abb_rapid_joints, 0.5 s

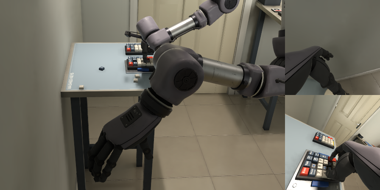R joints -32 2 100 -35 -93 133, 124 -405 54, -1 -14 -99, -57 -81 12, 19, tips 15 23 124, 23 70 125, 5 44 74, -11 40 66, -27 38 59. L joints 1 25 109 21 -71 8, 487 386 215, 0 0 -100, -100 0 0, 96, tips 15 12 123, 26 -105 124, 5 -106 125, -16 -106 122, -40 -102 103. Torso joints 627. Base. Camera 656 912 700, -32 -80 -51, -94 35 4
T_ROB_R: MoveAbsJ [-32.0,1.9,100.1,-35.2,-93.3,132.8], vmax, fine, tool0;
T_ROB_R: g_MoveTo 18.6;
T_ROB_R: Set_thumb [14.7,23.0,124.2];
T_ROB_R: Set_index [22.5,69.6,125.2];
T_ROB_R: Set_middle [5.0,43.5,73.9];
T_ROB_R: Set_ring [-11.3,39.9,65.7];
T_ROB_R: Set_little [-27.0,37.5,59.1];
T_ROB_L: MoveAbsJ [0.6,25.0,108.5,21.2,-70.7,8.2], vmax, fine, tool0;
T_ROB_L: g_MoveTo 96.0;
T_ROB_L: Set_thumb [15.0,12.0,123.1];
T_ROB_L: Set_index [25.9,-105.4,124.4];
T_ROB_L: Set_middle [5.0,-106.2,125.3];
T_ROB_L: Set_ring [-16.1,-106.3,121.7];
T_ROB_L: Set_little [-39.7,-102.0,103.2];
Set_torso [627.0];
Set_base [0.0,0.0,0.0];

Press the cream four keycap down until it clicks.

T_ROB_R: MoveAbsJ [-31.6,1.3,97.9,-35.8,-91.8,133.7], vmax, fine, tool0;
T_ROB_R: g_MoveTo 18.5;
T_ROB_R: Set_thumb [15.6,22.6,124.3];
T_ROB_R: Set_index [22.6,69.0,125.2];
T_ROB_R: Set_middle [5.0,43.6,74.0];
T_ROB_R: Set_ring [-11.4,39.9,65.9];
T_ROB_R: Set_little [-27.4,37.6,58.5];
T_ROB_L: MoveAbsJ [0.5,25.2,108.6,21.2,-70.7,8.3], vmax, fine, tool0;
